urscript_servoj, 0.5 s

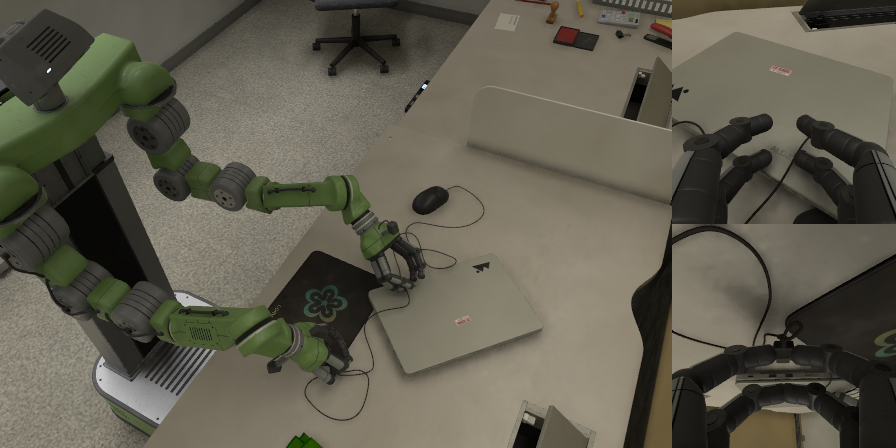R joints -3 25 60 34 63 -111 -93, 703 -46 42, 38 48 -79, -77 64 2, 10, tips 19 -13 131, 18 13 131, -18 4 132, -18 -5 131. L joints 5 3 82 28 39 -70 87, 755 189 50, 80 -21 -56, -25 -97 0, 20, tips 18 18 146, 18 -18 147, -18 -19 146, -18 17 146. Torso joints 523. Camera 1016 -528 1075, -36 57 -74, 87 48 -5
servoj([-0.0603, 0.4415, 1.0390, 0.5884, 1.1038, -1.9420, -1.6283]) # right
rq_move(234) # right
set_thumb([0.019, -0.013, 0.131]) # right
set_index([0.018, 0.013, 0.131]) # right
set_middle([-0.018, 0.004, 0.132]) # right
set_ring([-0.018, -0.005, 0.131]) # right
servoj([0.0951, 0.0475, 1.4228, 0.4869, 0.6738, -1.2202, 1.5259]) # left
rq_move(214) # left
set_thumb([0.018, 0.018, 0.146]) # left
set_index([0.018, -0.018, 0.147]) # left
set_middle([-0.018, -0.019, 0.146]) # left
set_ring([-0.018, 0.017, 0.146]) # left
set_torso([0.523])

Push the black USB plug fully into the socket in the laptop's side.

servoj([-0.1476, 0.7781, 0.6881, 0.4458, 0.9113, -1.6695, -1.7174]) # right
rq_move(255) # right
set_thumb([0.019, 0.006, 0.117]) # right
set_index([0.018, -0.016, 0.109]) # right
set_middle([-0.018, -0.025, 0.106]) # right
set_ring([-0.018, 0.024, 0.105]) # right
servoj([0.0945, 0.0416, 1.3766, 0.4818, 0.6623, -1.1751, 1.4928]) # left
rq_move(213) # left
set_index([0.018, -0.019, 0.146]) # left
set_middle([-0.018, -0.018, 0.146]) # left
set_ring([-0.018, 0.019, 0.147]) # left
set_torso([0.522])
